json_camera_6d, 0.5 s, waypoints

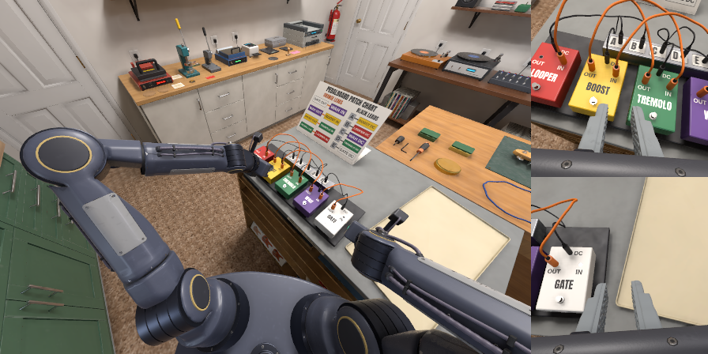R 302 172 524, 45 12 89, 74 52 -44, 25. L 8 -43 701, 45 4 89, 77 49 -41, 25. Base. Camera 687, 0 -64 -77
{"right": {"position": [0.302, 0.172, 0.524], "rotation": [0.511, -0.848, -0.139, 0.735, 0.515, -0.440], "gripper": 0.025}, "left": {"position": [0.008, -0.043, 0.701], "rotation": [0.451, -0.872, -0.188, 0.771, 0.488, -0.409], "gripper": 0.025}, "base": [0.000, 0.000, 0.000]}

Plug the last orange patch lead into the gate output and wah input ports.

{"right": {"position": [0.310, 0.178, 0.518], "rotation": [0.504, -0.854, -0.131, 0.744, 0.506, -0.436], "gripper": 0.025}, "left": {"position": [0.007, -0.043, 0.702], "rotation": [0.451, -0.873, -0.188, 0.772, 0.487, -0.409], "gripper": 0.025}, "base": [0.001, 0.000, 0.000]}
